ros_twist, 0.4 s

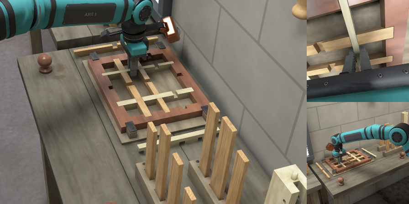R 1009 46 728, 0 0 -100, 36 93 0, 11. Camera 139 -931 1662, 55 55 -63, 74 -67 5

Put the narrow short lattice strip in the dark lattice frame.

twist: {linear: {x: 0.001, y: 0.000, z: -0.001}, angular: {x: 0.00, y: 0.00, z: 0.00}}
gripper: {position: 0.025}
